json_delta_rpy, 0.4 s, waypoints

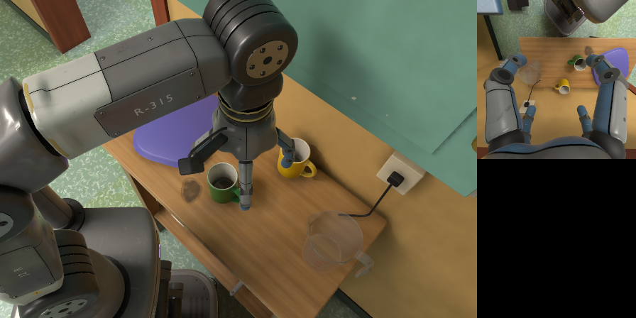R 300 127 468, 1 0 -100, -1 100 0, 109, tips 0 -61 123, 61 0 124, 0 61 124, -61 0 124. Camera 276 -121 918, 3 49 -87, 100 -3 2

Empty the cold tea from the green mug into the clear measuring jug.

{"arm": {"position": {"x": -29.4, "y": 20.9, "z": -90.0}, "rotation": {"roll": 0.0, "pitch": 0.5, "yaw": -0.5}, "grip": 0.83, "thumb": {"thumb_x": 0.0, "thumb_y": 1.9, "thumb_z": -0.6}, "index": {"index_x": -3.1, "index_y": 0.0, "index_z": 0.0}, "middle": {"middle_x": 0.0, "middle_y": -3.1, "middle_z": 0.0}, "ring": {"ring_x": 3.1, "ring_y": 0.0, "ring_z": 0.0}}}
